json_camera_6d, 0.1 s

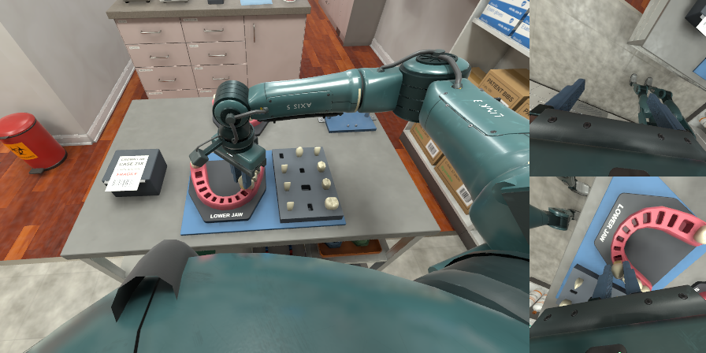R -53 8 567, 1 62 78, -78 -49 40, 20. L -530 86 257, 0 62 79, 94 -27 21, 110. Base. Head -20 52. Camera 1408, 0 -62 -79
{"right": {"position": [-0.053, 0.008, 0.567], "rotation": [-0.632, 0.609, -0.480, -0.775, -0.492, 0.396], "gripper": 0.020}, "left": {"position": [-0.530, 0.086, 0.257], "rotation": [-0.339, -0.739, 0.582, 0.941, -0.266, 0.210], "gripper": 0.110}, "base": [0.000, 0.000, 0.000], "head": [-0.344, 0.903]}

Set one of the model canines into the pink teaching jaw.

{"right": {"position": [-0.053, 0.020, 0.581], "rotation": [-0.632, 0.609, -0.479, -0.775, -0.493, 0.395], "gripper": 0.000}, "left": {"position": [-0.530, 0.086, 0.257], "rotation": [-0.339, -0.739, 0.582, 0.941, -0.266, 0.210], "gripper": 0.110}, "base": [0.000, 0.000, 0.000], "head": [-0.343, 0.903]}
